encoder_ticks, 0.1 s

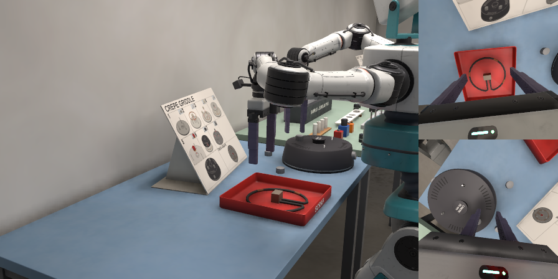R joints 111 22 -109 100 -72 77 120, 431 -65 131, 0 0 -100, 73 69 0, 45. L joints 101 72 -94 127 97 -93 65, 351 298 138, 0 -1 -100, 18 -98 1, 128. Torso joints 331. Base. Camera -293 1393 502, 59 -77 -25, -79 -61 0
3309,2296,809,3188,1223,2921,3411,45,3200,2872,980,3489,3153,987,2784,128,331,0,0,2048

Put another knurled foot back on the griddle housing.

3284,2230,843,3150,1214,2935,3143,45,3199,2871,979,3490,3152,986,2786,128,332,0,0,2048
